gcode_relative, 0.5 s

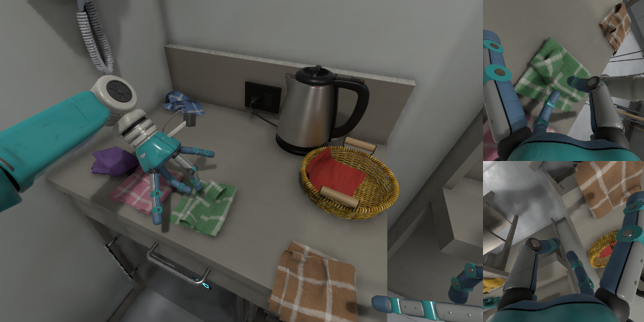R 288 -207 238, 34 4 -94, 94 9 34, 18, tips 0 -15 123, 96 0 109, 0 16 123, -96 0 109. L 448 187 181, -11 -64 -76, -16 -75 65, 20, tips 0 17 123, 96 0 108, 0 -17 123, -96 0 109. Base. Head 13 41. Camera 158 18 533, 73 16 -66, 22 -98 0

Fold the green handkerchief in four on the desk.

T1 G91 G1 X0.0 Y0.0 Z0.0 A0.0 B0.0 C0.0 S18.1
T2 G91 G1 X-0.3 Y-0.9 Z3.6 A0.8 B-0.8 C-2.2 S30.9
T2 M100 (thumb) 0.0 7.9 0.3
T2 M100 (middle) 0.0 -7.5 -0.2
